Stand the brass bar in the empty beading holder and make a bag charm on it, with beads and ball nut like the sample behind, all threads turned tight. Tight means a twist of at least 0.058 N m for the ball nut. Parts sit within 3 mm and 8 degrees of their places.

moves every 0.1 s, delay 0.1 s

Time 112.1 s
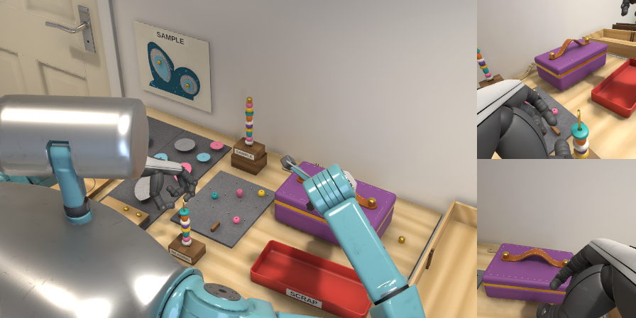C537 R538699477469587540579500562013t515527624i516567626m506544574e561695384 L466723502532585458422498437011t518472606i518435607m507456574e367718506

L525514530500493499500t500500501i500499500
L533518530500491499500
L534519530500491499500t500501501
L534518530500491498500
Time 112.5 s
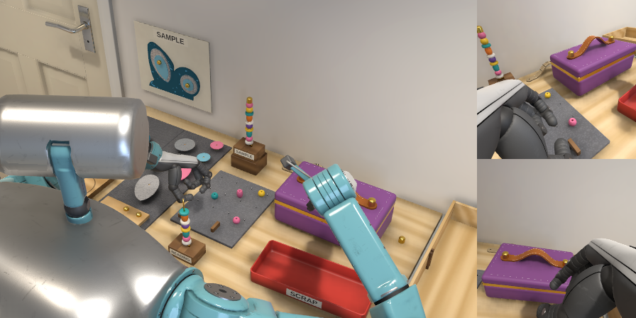C537 R539699477469587539579500562013t515527624i516567626m506544574e561695384 L477730515538584461429499429011t518471607i518434607m507456574e374720507

L533518530500491498500
L534518530500490499500
L534518530500490499500
L534519530500491499500
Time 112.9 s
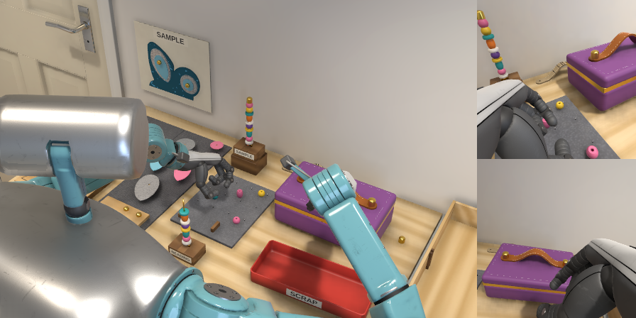C537 R538699477469587539579500562013t515527624i516567626m506544574e561695384 L491737528544583465439499421011t518472607i518434607m507456574e387722506

L533518529500491499500
L531516527501492499500
L527514523501493499500
L520510517501494499500
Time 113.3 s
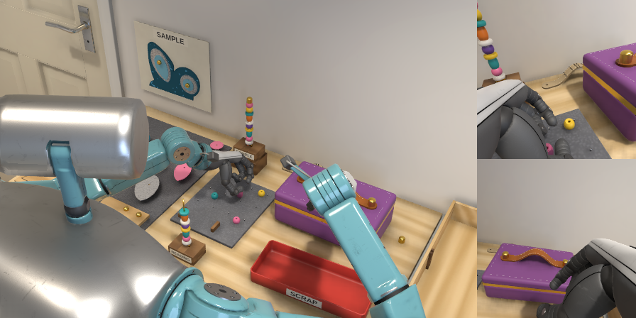C537 R538699477469587539579500562013t515527624i516567626m506544574e561695384 L505744540548582470448499414011t518472607i518434607m507456574e401721505

L513507511500495499500
L507504506
hold
hold
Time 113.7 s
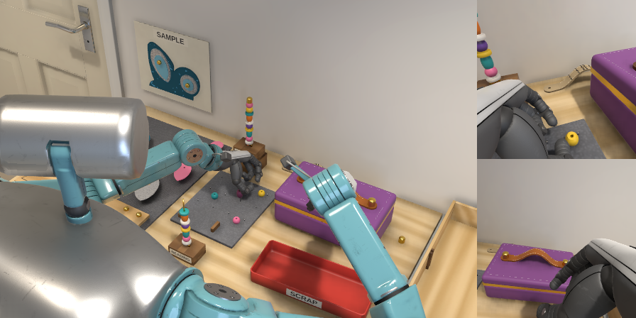C537 R538699477469587539579500562013t515527624i516567626m506544574e561695384 L510747545551582473453500412011t518472607i518434607m507456574e409719504

hold
L500500500
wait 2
L505501498
L510504495
L512507494
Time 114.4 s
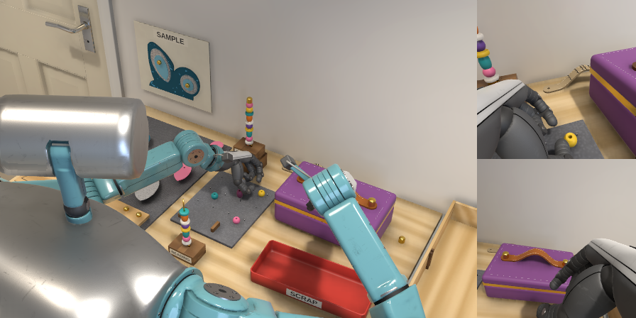C537 R538699477469587539579500562013t515527624i516567626m506544574e561695384 L511747544551582473453500412011t518472607i518434607m507456574e409719504

L509509495
L505509497
L501510499
L500509500
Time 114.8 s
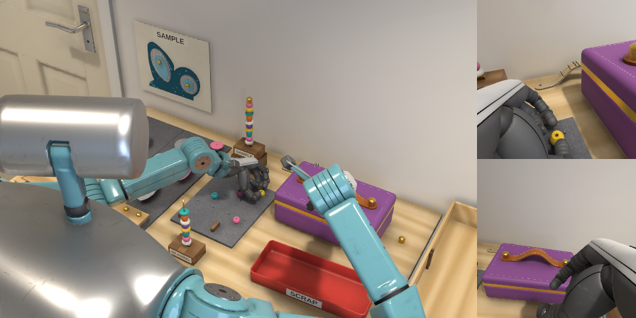C537 R538699477469587539579500562013t515527624i516567626m506544574e561695384 L514751542551582473453500412011t518472607i518434607m507456574e413719502

L500507500
L500505500
hold
hold
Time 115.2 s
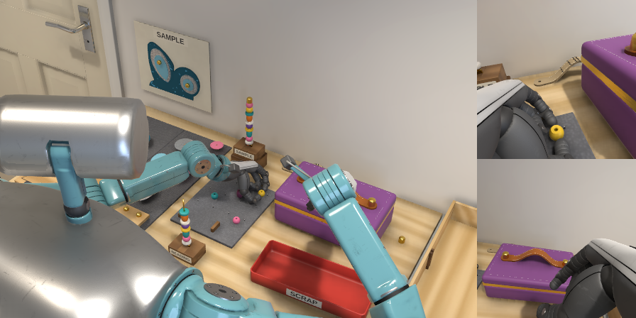C537 R538699477469587540579500562013t515527624i516567626m506544574e561695384 L514753542551582473453500412011t518472607i518434607m507456574e413720501

Lt500497500i500502500
Lt499495500i500505500
hold
Li500505500
Lt499500500i500500501
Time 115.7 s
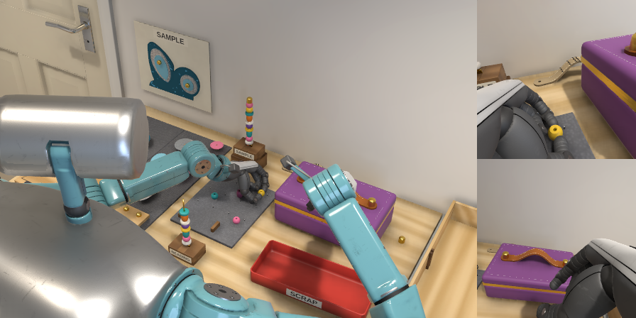C537 R538699477469587540579500562013t515527624i516567626m506544574e561695384 L514753542551582473453500412006t518468607i518438608m507456574e413720501

Lt500501499i500501499m500500499
Lt500500499i500502499m500500497
Lt500498499i500503499
Lm500500497
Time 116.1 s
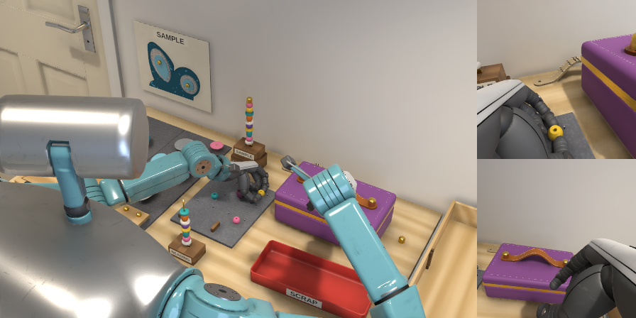C537 R538699477469587539579500562013t515527624i516567626m506544574e561695384 L514753542551582473453500412006t518469606i518439607m507456572e413720501

Lm500500497
Li500503499m500500497
L500501500m500500497
L500498500t500498499m500500497e498497504
L500493500
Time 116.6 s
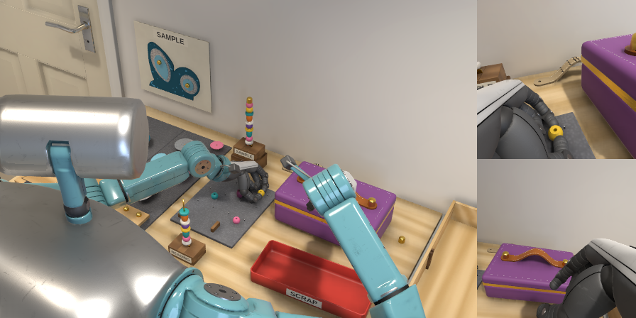C537 R538699477469587540579500562013t515527624i516567626m506544574e561695384 L514753542551582473453500412005t518468606i518440607m507456568e413720501

L500485500
L499478499i500502500m500500501
L493474494500502500500
L486474488500505500500
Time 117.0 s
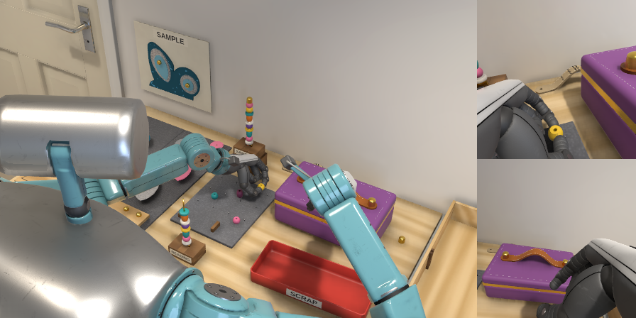C537 R539699477469587540579500562013t515527624i516567626m506544574e561695384 L514746542551582473453500412005t518468606i518439608m507456567e412718503

L476476480500508500500
L470477473500510500500
L467478470500510500500
L466478470500510500500
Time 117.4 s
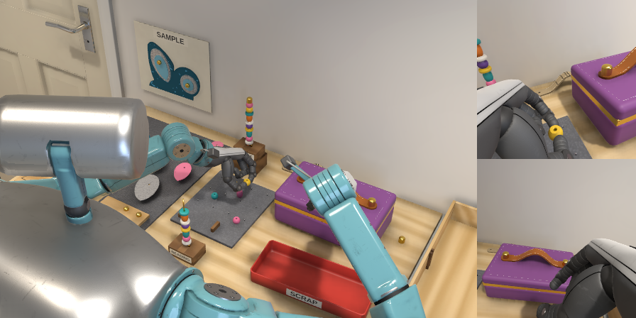C537 R538699477469587540579500562013t515527624i516567626m506544574e561695384 L503736532547582468443501418005t518467606i518439608m507456567e402720506

L466479469499511500500t500499500i501503498
L466479469499511500500i501504498
L467478470499511501500e470494506
L467478470499511501500t500498499m500500499
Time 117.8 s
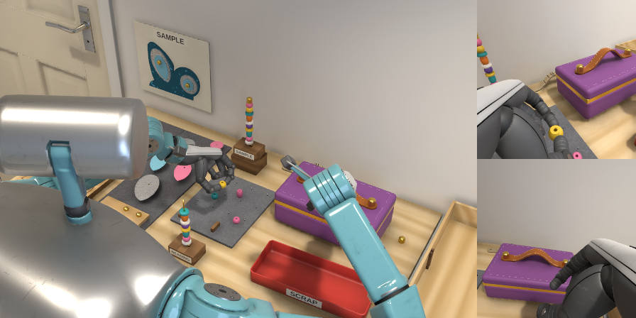C537 R538699477469586540579500562013t515527624i516567626m506544574e561695384 L488727519542582462432501427005t518468607i518440608m507456567e388721507

L466478470499511500500
L467479470499511500500
L470480472499510500500
L474483476499509500500
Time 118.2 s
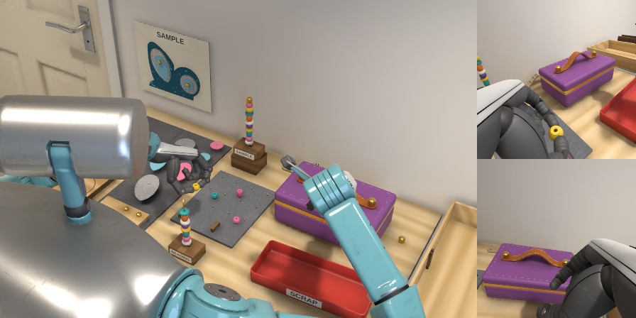C537 R538699477469586540579500562013t515527624i516567626m506544574e561695384 L474718506536582455422501438005t518468607i518440608m507456567e376718509

L480487482499507500500
L487491488500505501500
L494495494i500502499
hold
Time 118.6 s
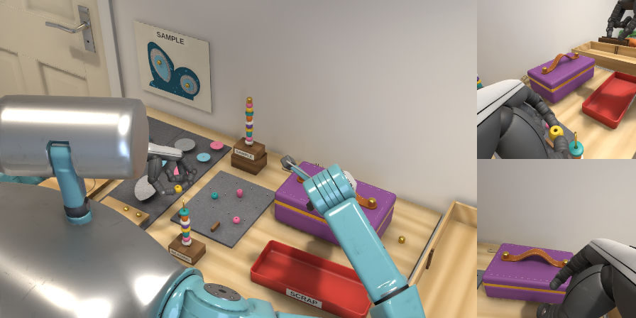C537 R538699477469587540579500562013t515527624i516567626m506544574e561695384 L466713499532582453417500445005t518468607i518440608m507456567e370715509

Lm500500501
Lt500499499
L500500500
hold
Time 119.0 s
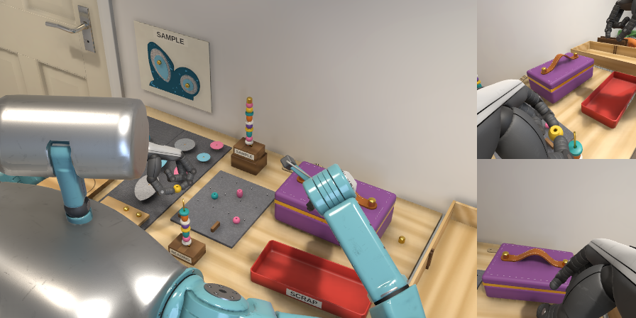C537 R538699477469587539579500562013t515527624i516567626m506544574e561695384 L466712499531582452416500445005t518468606i518440608m507456567e370715509

hold
L503500496499500500500
L506500491
L507501489499500501500
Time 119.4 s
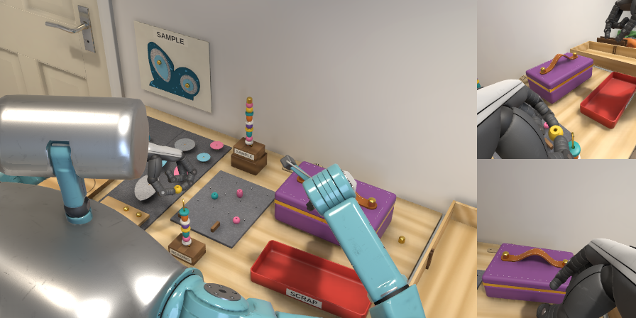C537 R538699477469587539579500562013t515527624i516567626m506544574e561695384 L467712498531582452416499445005t518468606i518440608m507456567e370715509

L507501490499500501500
L505501493
L503501496
L502502498
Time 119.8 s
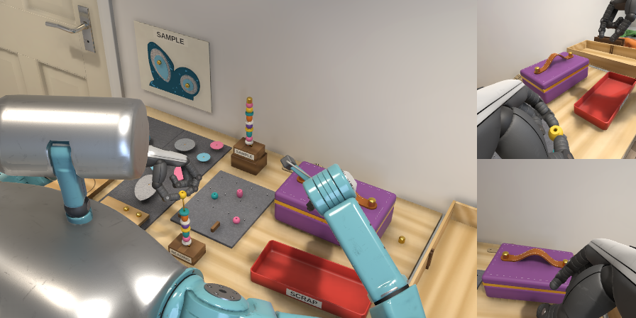C537 R538699477469587539579500562013t515527624i516567626m506544574e561695384 L469713494530582451416498445005t518468606i518440608m507456567e374716510

L501502499
L500502500
L500503500
L500505500
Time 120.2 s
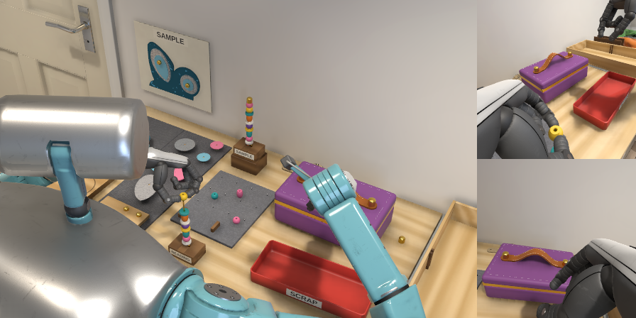C537 R538699477469587540579500562013t515527624i516567626m506544574e561695384 L470714494531582451416498445005t518468606i518440608m507456567e374716509

L500506500
L499507500
L499509500
L500510500
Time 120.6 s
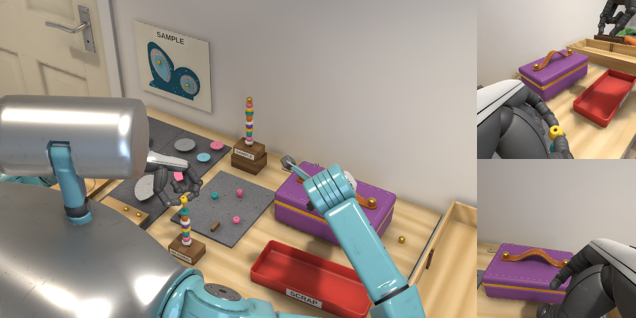C537 R538699477469587539579500562013t515527624i516567626m506544574e561695384 L469717494530582451416498445005t518468606i518440608m507456567e373717508

L500511501
L500510500
L500508500i500502499
L500505500i500501500
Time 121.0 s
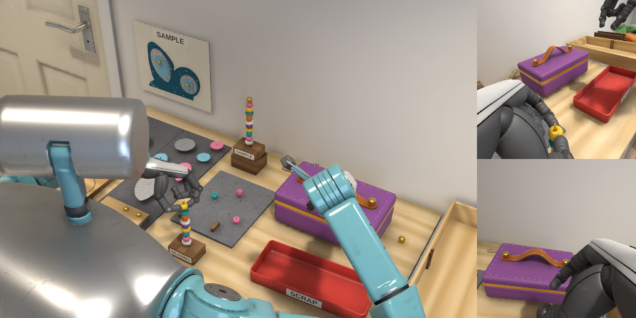C537 R538699477469587539579500562013t515527624i516567626m506544574e561695384 L470721494530581451416498445005t518468606i518440608m507456567e371719507

L500503500499500500500t500501500i500499500
Lt500502500i500499500
Lt500503501i500498500
Lt500503501i500497500
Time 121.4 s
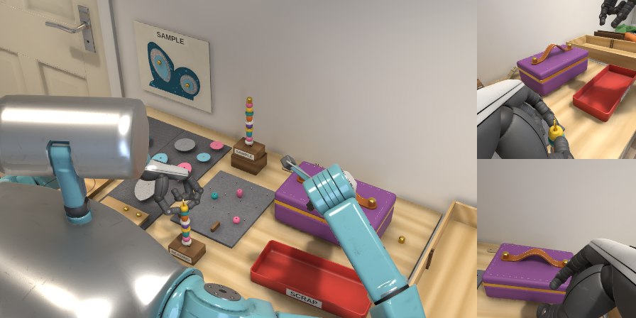C537 R538699477469587540579500562013t515527624i516567626m506544574e561695384 L470722494531581450416498445007t518469606i518438608m507456567e371720506

Lt500503500
L500500501t500501500i500498500m500500503
L496499507t500500499m500500505
L493498514m500500505
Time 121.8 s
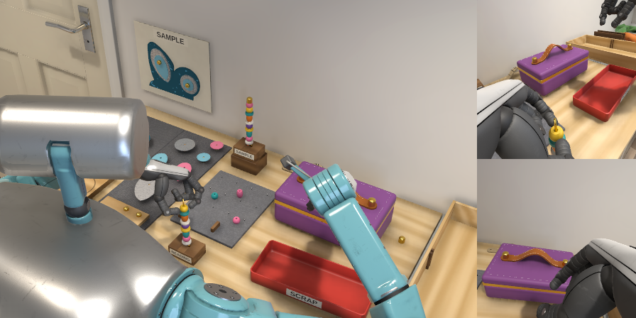C537 R538699477469587540579500562013t515527624i516567626m506544574e561695384 L469722494530581450416498445011t518472607i518435608m507456569e371720506

L493500520501499501500t499500500m500500504
L497504523502497501500
L510513523503494502500
L523523521504492503500
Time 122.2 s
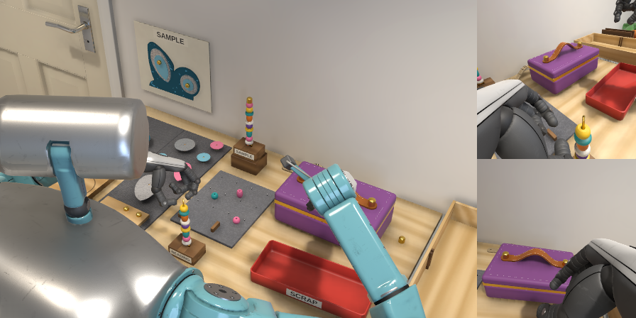C537 R538699477469587540579500562013t515527624i516567626m506544574e561695384 L468723503531582453418498443011t517472607i518435608m507456574e368718507

L530528520504490503500
L531529520505489503500
L531528519505489503500
L531528519505490503500
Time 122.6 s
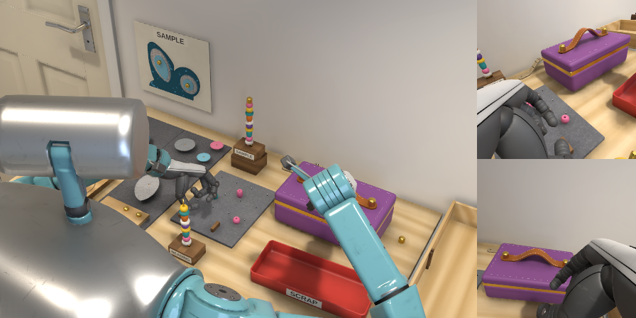C537 R538699477469587539579500562013t515527624i516567626m506544574e561695384 L480735512533586462427498432011t517472607i518435608m507456574e378722506

L528525517505491503500
L524522515505492503500
L518516511504493502500
L512511507
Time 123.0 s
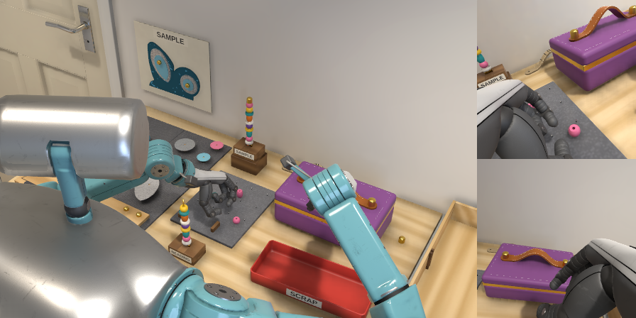C537 R538699477469587539579500562013t515527624i516567626m506544574e561695384 L491745520533590472436499423011t517472607i518435608m507456574e389724504

L506505504501498500500
hold
hold
hold
hold
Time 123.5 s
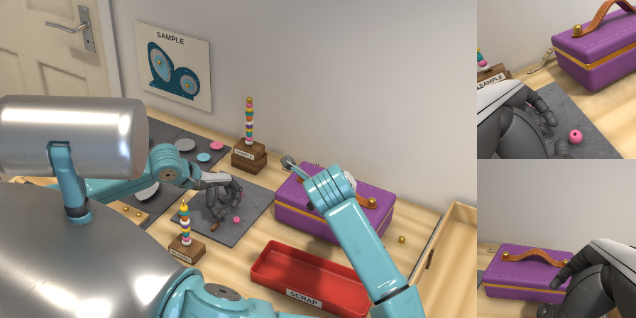C537 R538699477469587540579500562013t515527624i516567626m506544574e561695384 L494747521533591474438500421011t517472607i518435608m507456574e393725503

L505502496
L509504492
L510507492
L508509494
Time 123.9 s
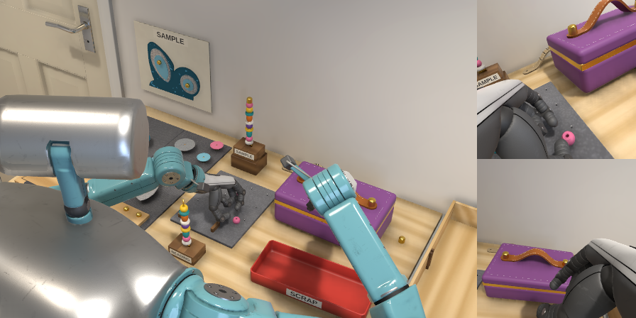C537 R539699477469587539579500562013t515527624i516567626m506544574e561695384 L496748519533591474438500421011t517472607i518435608m507456574e394726502

L505510496
L501510499
L500509500
L500507500
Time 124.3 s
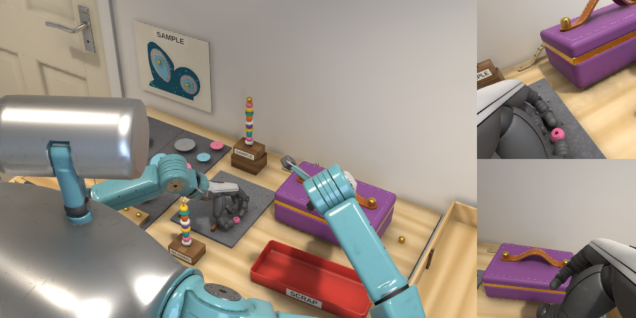C537 R538699477469587539579500562013t515527624i516567626m506544574e561695384 L498752518533591474438500421011t517472607i518435608m507456574e396727500

L500504500
hold
Lt500497500i500503500
L500502500t500495500i500505500
Li500505500
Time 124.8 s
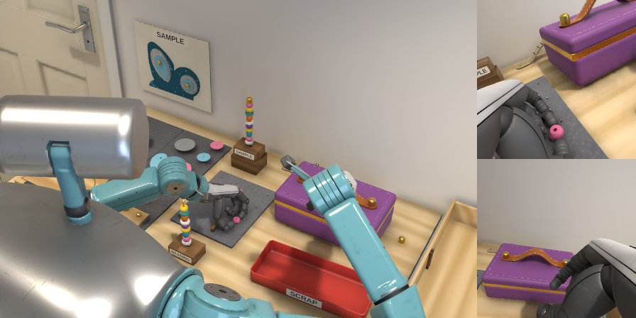C537 R538699477469587540579500562013t515527624i516567626m506544574e561695384 L498753518533591474438500421010t517471607i518436608m507456574e396728500

Li501505500
Lt500501499i500501499
Lt500499498i501502498m500500498
Li500502498m500500497
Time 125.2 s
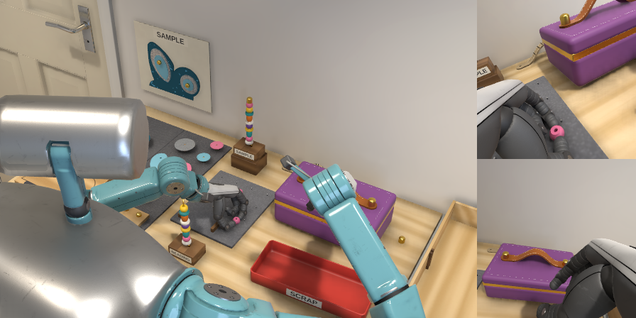C537 R538699477469587540579500562013t515527624i516567626m506544574e561695384 L498753518534591474438500421005t518469607i518440608m507456574e396728500

Lt500498499i500503499
Lt500498500m500500497
hold
Lm500500497
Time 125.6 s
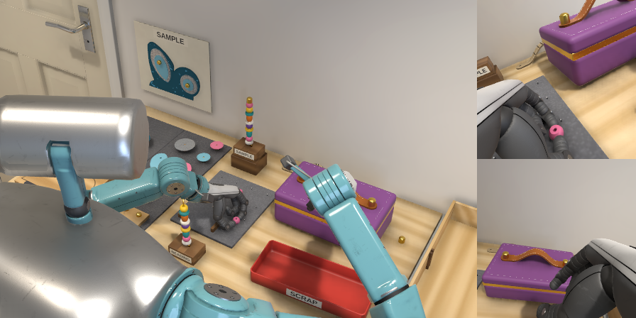C537 R538699477469587540579500562013t515527624i516567626m506544574e561695384 L498754518533591474438500421005t518468606i518440607m507456571e396728500

hold
L500498500m500500497
L500493500
L500485500t499500499
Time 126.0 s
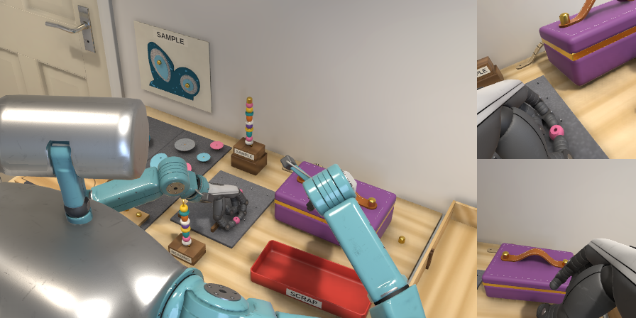C537 R538699477469587539579500562013t515527624i516567626m506544574e561695384 L498753518533591474438500421005t518468606i518440608m507456567e396728500

L499478500i500502499m499500500
L493474498500501500500m500500501
L486471496500503500500
L475470492500506500500t500499500m500500501e480489512
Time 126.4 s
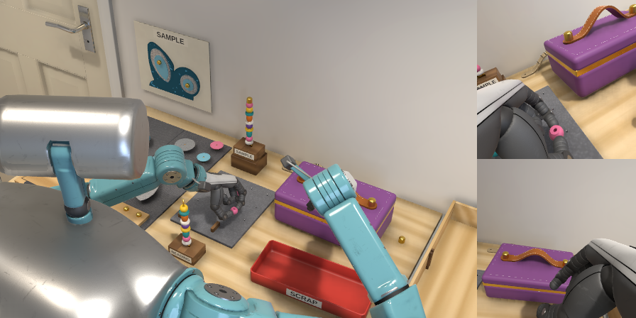C537 R539699477469587540579500562013t515527624i516567626m506544574e561695384 L496744517533591474437500422005t518468606i518440608m506456567e396726502

L467470489500508500500
L463470487500509500500
L464469484499510500500
L467468481499511501500
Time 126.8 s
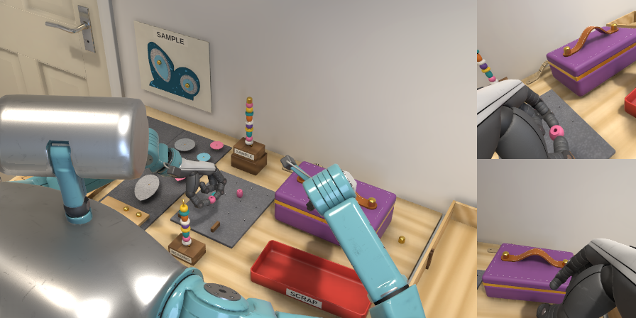C537 R538699477469587540579500562013t515527624i516567626m506544574e561695384 L482731512530591471429501430005t518468606i518440608m506456567e385721507

L470468479500511501500
L475470479500510500500t500498499i500504499
L480473480499509500500m500500499
L485480484499507500500
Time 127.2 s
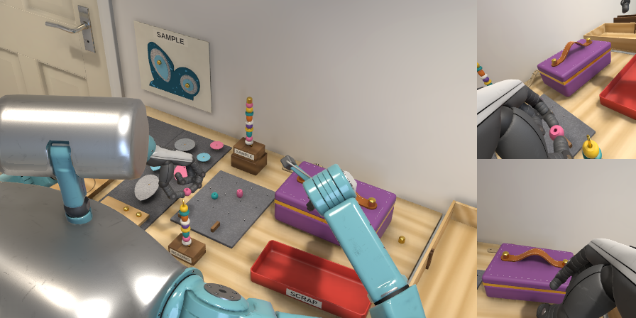C537 R538699477469587540579500562013t515527624i516567626m506544574e561695384 L469718504526591467420501441005t518468606i518440608m506456567e377716510

L490486489499505500500
L495493495
Lt500499499i500502499m500500501
hold
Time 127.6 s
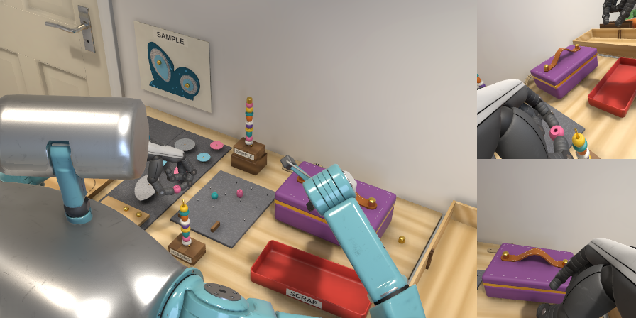C537 R538699477469587540579500562013t515527624i516567626m506544574e561695384 L466713500524590464416500445005t518468606i518440608m506456567e375713511

hold
L500500500
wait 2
L503500496
L506500492501500500500
